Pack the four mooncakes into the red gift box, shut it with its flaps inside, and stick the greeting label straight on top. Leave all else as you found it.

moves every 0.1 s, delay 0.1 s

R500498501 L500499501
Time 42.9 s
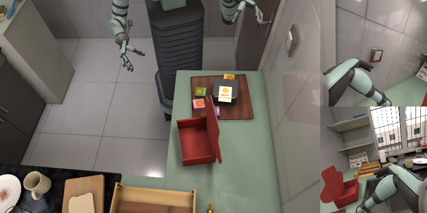C557 R451699442575550456453493412081t513490603i518589604m503590605e410726536 L569670458479552417405508529081t513510603i518411604m503411605e568717529

B500497502
B501491509
R499499501 B503481518
B504472527
L494497499 B505463536
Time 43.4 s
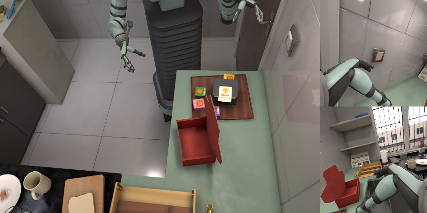C557 R452698439576550459456492410081t513490603i518589604m503590605e407726532 L569671459482552417404507525081t513510603i518411604m503411605e565717530

B507455543
B508448549
B509443555
B510439559
B511436562
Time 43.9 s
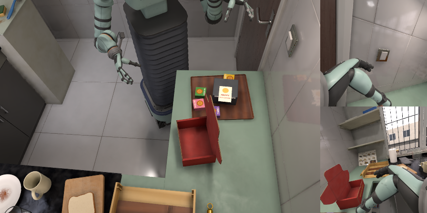C557 R450699422583550473473493404081t513490603i518589604m503590605e391726508 L561670464498552415401508507081t513510603i518411604m503411605e547717533

B512434564
B512433565
B511434564
B511436562
B510439558
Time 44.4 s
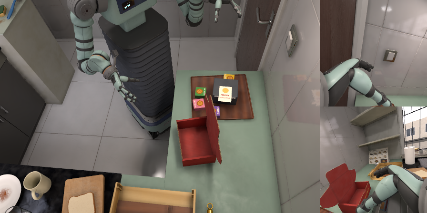C557 R454699398587549496500493400081t513490603i518589604m503590605e374726462 L550670467520552417402508481081t513510603i518411604m503411605e516717530

B509444554
B508450548
B507458541
B505465534
B503474526
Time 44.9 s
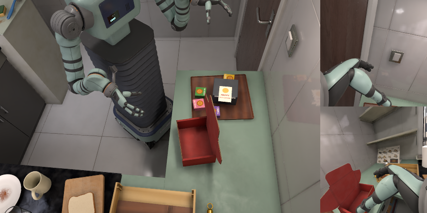C557 R459699384586549511516493402081t513490603i518589604m503590605e370726436 L543670468534553422407508465081t513510603i518411604m503411605e500717526

B502483516
B501492507
B502495504
R501498503 B504490509
B506480516
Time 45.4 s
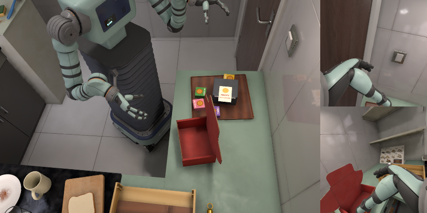C557 R462698381586550514521492402081t513490603i518589604m503590605e370726426 L541670469537552423408507461081t513510603i518411604m503411605e495717523

B509471523
B513463530
B516455537
B518449542
B520445546
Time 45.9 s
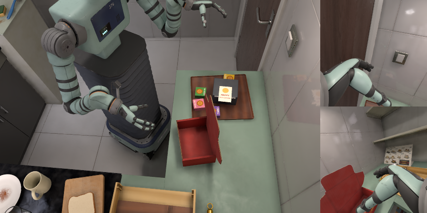C557 R469699367584550524531493405081t513490603i518589604m503590605e372726405 L538670463545552428413508451081t513510603i518411604m503411605e487717513

B522441549
B523438551
B523436552
B523436552
B523437552
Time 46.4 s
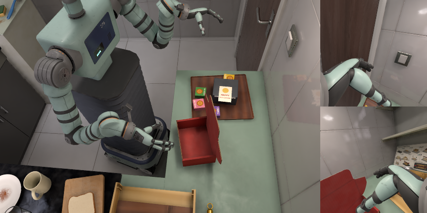C557 R485699346577550539549493413081t513490603i518589604m503590605e382726366 L534670454558552438424508435081t513510603i518411604m503411605e475717494

B522440550
B520444546
B518450541
B516456537
B513463531
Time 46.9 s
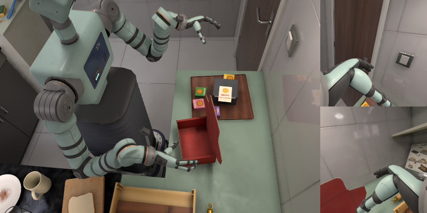C557 R504699328568550553565493424081t513490603i518589604m503590605e402726325 L532670443569553450438508422081t513510603i518411604m503411605e465717470

B510470524
B507479517
B504488510
hold
hold
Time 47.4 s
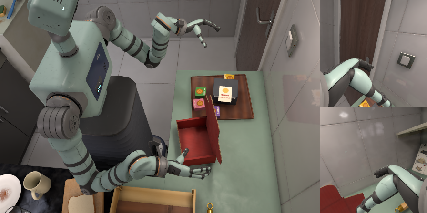C557 R511699324565550557569493428081t513490603i518589604m503590605e408727315 L532670440572553454443508419081t513510603i518411604m503411605e464717463

hold
L499499500
hold
hold
hold
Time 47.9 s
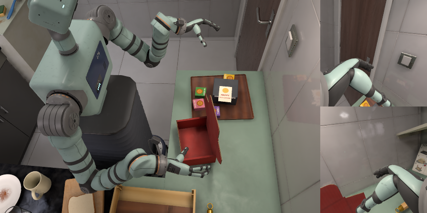C557 R510699325565550557569493428081t513490603i518589604m503590605e408726315 L532670441572552454442508419081t513510603i518411604m503411605e464717463

hold
hold
R499498501498498498500 L500507502502502500500t500496501i500504501m500504500e498501516
R499499501495495496500 L502518501506504501500t500490501i500510501m500510500e494504529
R500500501492492495500 L503529502509506502500t500494501i500503501m500502500e488505537
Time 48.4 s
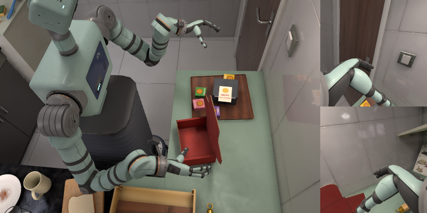C557 R510699324565550558570490429081t513490603i518589604m503590605e408726315 L533673441571554454441510420081t513508604i518413605m503412605e463718465

R500500501490490493500 L503536502512508502500t500480502i500512502m500508500e483504542
R500501501488489492500 L503541502513510502500t500497500i500503500m500503500e481501544
R500501501488489492500 L501543502514511503500t500491501i500506501m500504500e482499542
R500500500488488492500 L500544502514511503500t501478498i499513500m500508500e484496538
R500501500488488492500 L499544502514510503500t500504499i500498499m500501500e485494534
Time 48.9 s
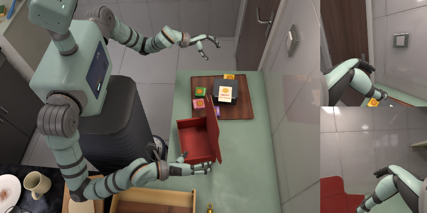C557 R511700325560553560580464451081t513490603i518589604m503590605e401721304 L534698442559569459426525437055t513491606i518425607m504421605e452718491

R500501500488488491500 L497544501514510503500t500496500i500502500m500504500e486493529
R500501501488488491500 L494545501514510503500t499516499i501492498m500497500e488493525
R500501502488488492500 L492546501514510503500t500510499e489493521
R500501502488488492500 L490545501514510503500i500496499e491494517
R500501501488488492500 L489540500515510504500e495494512
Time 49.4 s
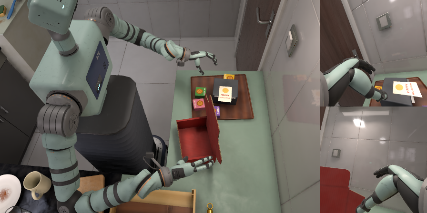C557 R511701325556556561580445477081t513490603i518589604m503590605e399712293 L531721442548582468416533457063t513498605i518423605m504422605e446716502

R500502500488488492500 L489535499515509504500e499496507
R500503500487489492500 L490528498515509504500e503496504
R501504501487489491500 L491523497515509505500e506496501
R501507504488488491500 L493518497515508505500e509496499
R502510505488487491500 L495514496515508504500e511496497
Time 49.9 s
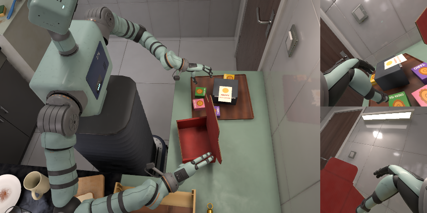C557 R512705326552561559570430511081t513490603i518589604m503590605e403707288 L526740441536593488407534485066t513500604i518421605m504421605e446713505

R502511505487487491500 L495513496515508504500e511496496
R502509503487488492500 L496512496515508504500
R501507502488489492500 L496511497515508505500
R500504502488488492500 L496511497514508505500
R500502502488489492500 L497510498514508504500
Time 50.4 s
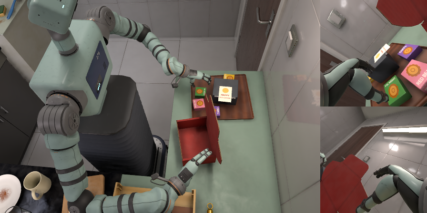C557 R513710327550566557551425542081t513490603i518589604m503590605e410712293 L524748440527596510404526508066t513500604i518421605m504421605e452711502

R500500501489490493500 L497510499513507503500
R499500501492492495500 L498507499510506503500
R499500501494495497500 L498504499506504502500
R499499501497497498500 L499501500503502501500
hold
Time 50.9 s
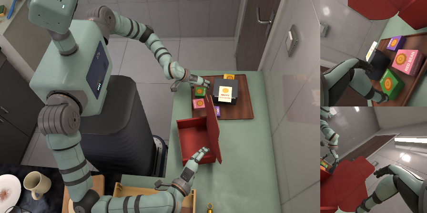C557 R513711327549568554538427557081t513490603i518589604m503590605e414711292 L523752439523594523404519521066t513500604i518421605m504421605e455711501

hold
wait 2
R499497501 L498498501
hold
R498498501
L499498500
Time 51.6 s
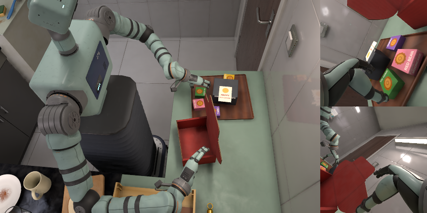C557 R513711327549568554537427558081t513490603i518589604m503590605e414711292 L523752440523594524404518521066t513500604i518421605m504421605e455711501

R499498501
hold
L500502500
L500508499
L500514499e502501497
L500517499
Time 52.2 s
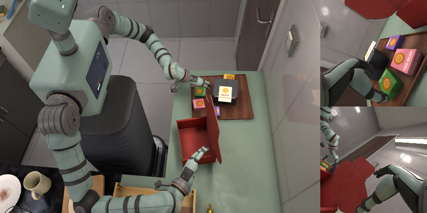C557 R513711327549568554537427558081t513490603i518589604m503590605e414711292 L523754439523594524404518521066t513500604i518421605m504421605e456711500

L500516500
L499513500
L499508501
hold
hold
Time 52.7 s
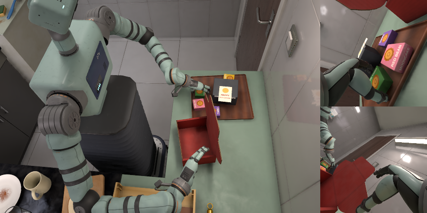C557 R513711327549568554537427558081t513490603i518589604m503590605e414711292 L523762439523594524404518521066t513500604i518421605m504421605e455712498

hold
R499499501498498499500 Lt500495500i500505500m500505500
R499499501496496497500 L499497500
R500499501493494496500 L499489500500501500500t500495500m500505500
R500500501491492495500 L498479499500504499500t500495500i500504500m500505500
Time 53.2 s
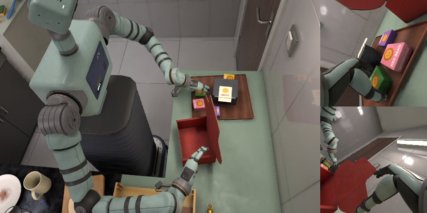C557 R513711327549569553531429564081t513490603i518589604m503590605e416710292 L523760439523594523404518522058t513496604i518426605m504426605e455712499

R499500501491491493500 L495469497500509499500t500495500i500505500m500505500e507487513
R499500502490490493500 L491463492500514499500t500495500m500505500e510482516
R500499502489490493500 L486466485500517499500t500496500i500505500m500505500e510484511
R499500501489490493500 L482472477501518499500t500496500i500505500m500505500e509488505
R499500501490490493500 L481479471501518499500t500496500i500505500m500505500e511492497
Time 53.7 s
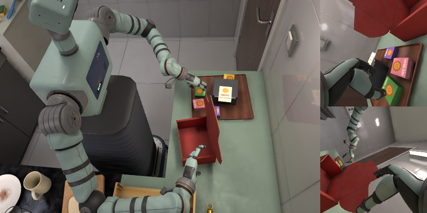C557 R513712328549572549509440580081t513490603i518589604m503590605e422707291 L518743431531594517413520546044t513490605i518433605m504433605e459705505

R499500501490490493500 L481484465500518499500t500496500i500505500m500505500e513495491
R499500501489490493500 L483488461500518499500t500496500i500505500m500505500e515498485
R500500501489490493500 L486490458500518500500t500496500i500505500m500505500e518498481
R500499501490490493500 L489492456500518500500t500496500i500505500m500505500e520496477
R499499501490490493500 L492494455500519500500t500496500i500505500m500505500e522494474
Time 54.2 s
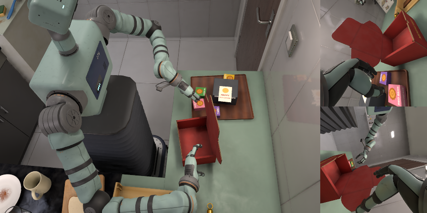C557 R514713328551574545485457589081t513490603i518589604m503590605e427704290 L511738409536593507434520572032t513484605i518440605m504440605e468703496

R499499501489490493500 L496495454500519501500t500496500i500505500m500505500e523491472
R499500502489490493500 L500497454500518501500t500496500i500505500m500506500e523489469
R499500502490490494500 L503498454499518501500t500495500i500506500m500506500
R499499502490490494500 L505500454499518501500t500495500i500506500m500506500
R499499502489490493500 L507501455500518501500t500495500i500506500m500506500
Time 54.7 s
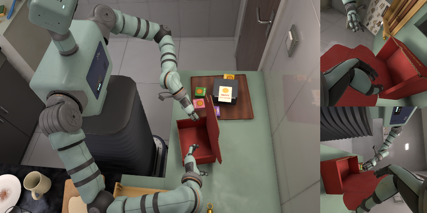C557 R514714328553575540463478590081t513490603i518589604m503590605e432700289 L513737382535593495462519591017t513478605i518448606m504449606e481697479

R499500502489490493500 L508502457500518502500t499495500i500506500m500506500
R499500501491491493500 L507504461500518502500t499495500i500506500m500506500
R499499501492492494500 L506504465499516501500t500495500i500506500m500506500
R499498502493494496500 L505502474499512501500t500495500i500506500
R499498502495496497500 L503500485499508501500t500494500
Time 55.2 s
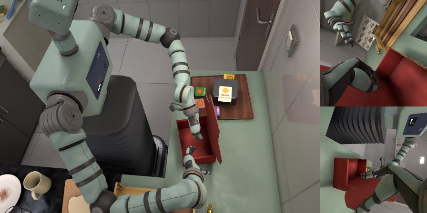C557 R514714328556574537447498585081t513490603i518589604m503590605e434698288 L517740361530594485491518598002t513471605i518456606m504457606e489686461

L501499494499504500500t500494500
Lt500494500
L499499501500500500500t500497499i500501500m500501499
Lt501495498i500502499m500502499
Lt501496498i500501499m500501499
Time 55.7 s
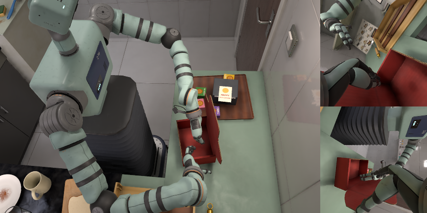C557 R514714328556574536446500584081t513490603i518589604m503590605e434698288 L517740359529594484494519598000t512467605i518458605m504458605e490685459

Lt501495498i500503499m500501499
L499498504500499500500t500498499i500501500m500498500
L498498511500496500500t500511502i501487503m499485503
L497498519499491500500t500527502i502471502m500469502
L497498526499487500500t500533500i500466499m500467500
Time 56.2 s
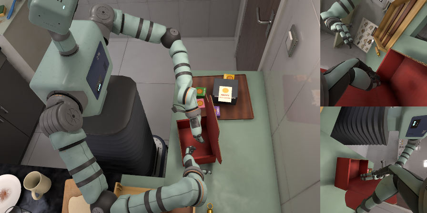C557 R514714328556574536446500584081t513490603i518589604m503590605e434698288 L517740364530594486488519597015t513475606i519448608m503446607e489688464

L496498532499484500500
L495499535499483499500i498485496m500488498
L495500536500483499500
L494501537500482500500i500497500e483517526
L494502539499482500500
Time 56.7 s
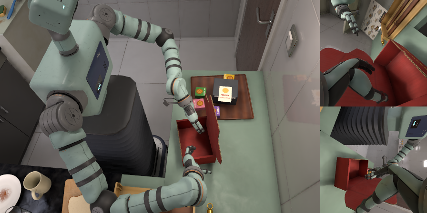C557 R514714328556574536446500584081t513490603i518589604m503590605e434698288 L514740380533594494461520590065t512500604i517421605m503422605e481698476

L494503541499482500500
L495505544500482500500
L497506546500482500500
L501508546501482500500e478509525
L505509544501482500500e481506522
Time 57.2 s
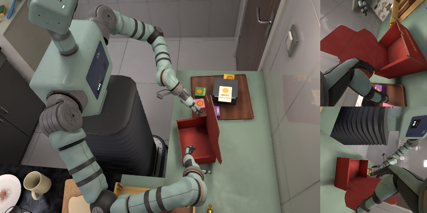C557 R514714328556574536446500584081t513490603i518589604m503590605e434698288 L512743404534594504433521571066t512500604i518421606m503422605e468706491

L508510540501483500500e483506517
L510510537501483500500e485506512
L513509534501482500500e487505507
L515507532501482501500e490505503
L515506530501482501500e492505501
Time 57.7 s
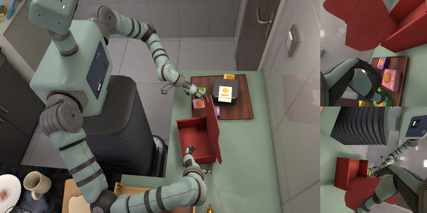C557 R514714328556574536446500584081t513490603i518589604m503590605e435698288 L517749427528594516411519542066t512500604i518421606m503422605e457710500

L515506527501483500500
L513503523501486500500
L509501517501490500500
L505500511501494500500
L502499505
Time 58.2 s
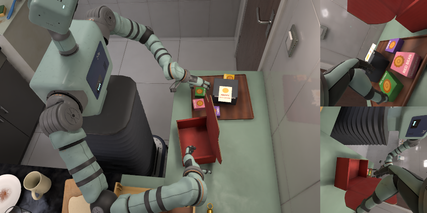C557 R514714328556574536446500584081t513490603i518589604m503590605e435698288 L523751438523594523404518522066t512500604i518421606m503422605e455712500

hold
hold
L499505500
L499513500
L499517500
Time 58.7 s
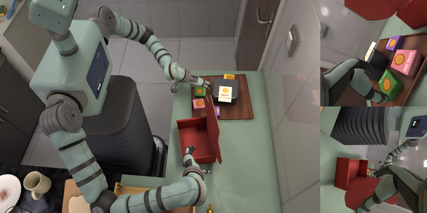C557 R514714328556574536446500584081t513490603i518589604m503590605e435698288 L523754439523594524404518521066t512500604i518421606m503422605e454712499

L499517500
L499515500e500501498
L499511500e501500499
L499505501e501500499
hold
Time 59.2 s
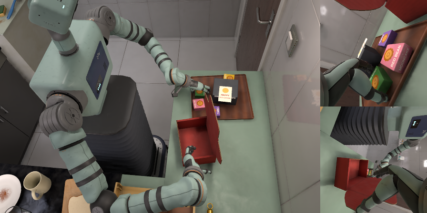C557 R514714328556574536446500584081t513490603i518589604m503590605e435698288 L523762438523594524404518521066t512500604i518421606m503422605e454713498

hold
Lt500497500i500501500m500503500
Lt500494500i500504500m500505500
Lm500505500
Lt500494500i500504500m500505500
Lt500495500i500504500m500505500
Lt500495500m500502500
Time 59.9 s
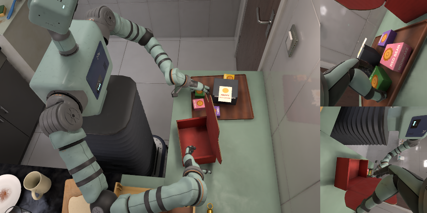C557 R514714328556574536446500584081t513490603i518589604m503590605e435698288 L523762439523594524404518521056t513495604i518425606m503427605e454713498

Lt500501500i500504500m500499500
Lt500499500i500499500m500501500
Lt500495500i500501500m500502500
Lt501489500i499504500m500504500
L499497500t501487500i499507500
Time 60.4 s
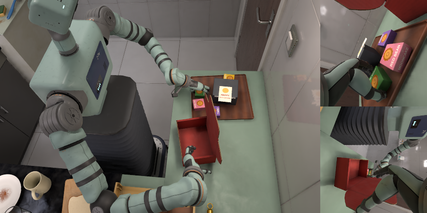C557 R514714328556574536446500584081t513490603i518589604m503590605e435698288 L523762439523594524404518521055t513494604i518427606m503427605e454713498

L499489500500501499500m500505499
L498479500500503499500t500489499i500507500m500506499
L494471498500509499500
L489467495500514499500e508482518
L485470488501517499500
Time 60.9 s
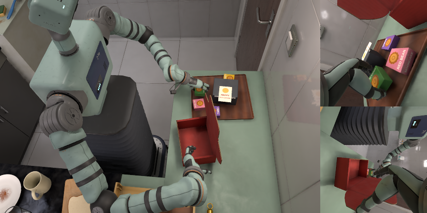C557 R514714328556574536446500584081t513490603i518589604m503590605e435698288 L522752437526594522407519530051t513492605i518428606m503428605e455709503

L483476482501518499500
L483481475501518499500
L484484469501518500500
L485486463500519500500
L488487460500519500500e521494483
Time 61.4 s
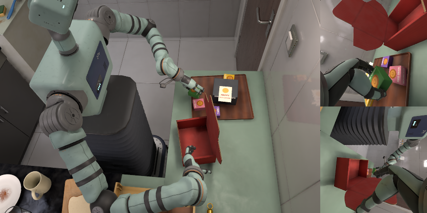C557 R514714328556574536446500584081t513490603i518589604m503590605e435698288 L515742426533593514420520557051t513492605i518428606m503428605e460705504

L491488457500518500500e524493478
L493490455500518500500e524493474
L496492453500518501500e524491471
L498494452500518501500e524489468
L501496452499518501500e524488467
